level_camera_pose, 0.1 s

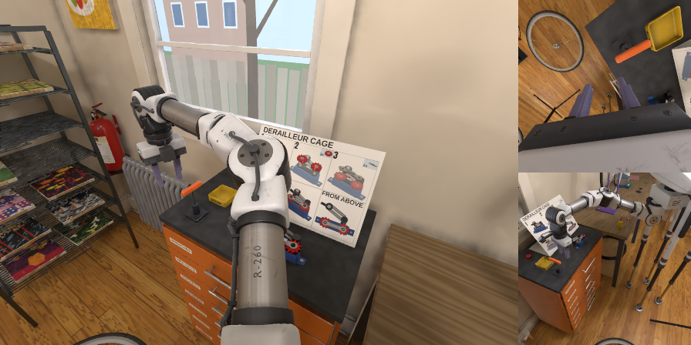R -258 389 566, 0 100 0, 77 0 64, 45. Base. Head -8 33. Camera 594, 0 55 84, 100 0 0
R436597392500600500577500564045 B500500500 E500500

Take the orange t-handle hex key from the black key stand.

R438599397500600501596500527045
